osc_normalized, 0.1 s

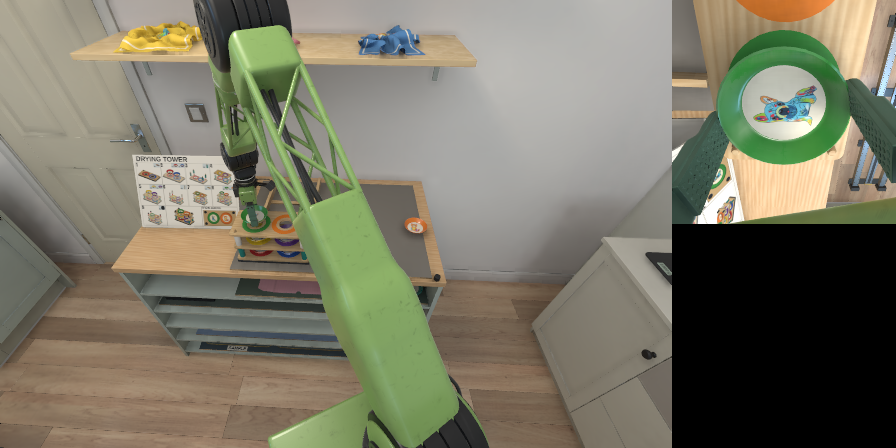R 863 111 198, 0 0 -100, -98 20 0, 89. Base. Camera 15 162 921, 66 -28 -69, -39 -92 0

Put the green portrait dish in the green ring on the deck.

[-0.003, 0.000, 0.001, 0.000, 0.000, 0.000, -0.60, 0.000, 0.000, 0.000]
